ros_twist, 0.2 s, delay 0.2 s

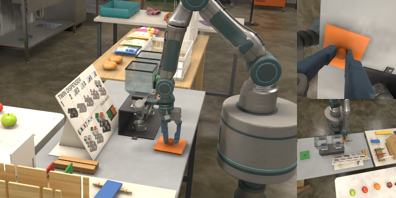R 363 151 31, -10 -1 -99, 99 10 -10, 28. Base. Camera -145 1697 888, 34 -86 -38, -92 -38 4

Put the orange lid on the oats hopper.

twist: {linear: {x: 0.001, y: -0.004, z: 0.135}, angular: {x: 0.00, y: 0.00, z: 0.00}}
gripper: {position: 0.000}
cmd_vel: {linear: {x: 0.000, y: 0.000}, angular: {z: 0.00}}
